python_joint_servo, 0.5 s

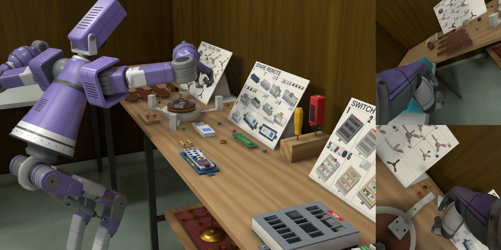R joints 138 58 -95 106 61 -87 61, 579 -301 132, -6 -18 -98, 96 -29 0, 9, tips 18 30 106, 18 64 108, 6 44 74, -10 40 66. L joints 146 129 -85 133 96 -78 -1, 291 439 128, 0 0 -100, -100 9 0, 7, tips 17 -31 106, 18 -63 108, 6 -43 74, -10 -41 66. Torso joints 292. Base. Camera -1050 -1622 696, 71 62 -34, 65 -76 -3
right.servo_j([2.417, 1.017, -1.659, 1.852, 1.067, -1.513, 1.060])
right.gripper.move(0.009)
right.move_thumb(0.018, 0.030, 0.106)
right.move_index(0.018, 0.064, 0.108)
right.move_middle(0.006, 0.044, 0.074)
right.move_ring(-0.010, 0.040, 0.066)
left.servo_j([2.555, 2.248, -1.483, 2.313, 1.672, -1.360, -0.017])
left.gripper.move(0.007)
left.move_thumb(0.017, -0.031, 0.106)
left.move_index(0.018, -0.063, 0.108)
left.move_middle(0.006, -0.043, 0.074)
left.move_ring(-0.010, -0.041, 0.066)
torso.move(0.292)
base.move(0.000, 0.000, 0.000)

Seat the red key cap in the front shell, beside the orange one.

right.servo_j([2.417, 1.019, -1.659, 1.853, 1.067, -1.512, 1.061])
right.gripper.move(0.008)
left.servo_j([2.555, 2.249, -1.482, 2.314, 1.672, -1.360, -0.017])
left.move_thumb(0.017, -0.031, 0.107)
left.move_index(0.017, -0.063, 0.108)
left.move_middle(0.006, -0.043, 0.075)
base.move(0.003, 0.007, 0.005)
